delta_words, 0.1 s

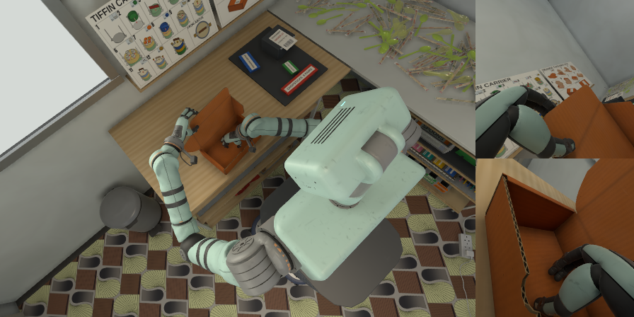R -112 989 430, 0 100 0, -99 0 12, 36, tips 13 14 105, 18 63 106, 4 63 105. L -218 762 434, 36 70 62, -2 67 -74, 36, tips 13 -15 104, 18 -63 105, 4 -64 105. Base. Camera 1764, -8 93 35, 100 9 0

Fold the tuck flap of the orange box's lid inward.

R right 2 down 13 away 1 tipaway 0 close 1t502503501i499502501m500502501 L right 2 down 2 near 2 tipaway 10 cw 1 tipleft 12 open 1t500499500i499500500m500500500 B500500500
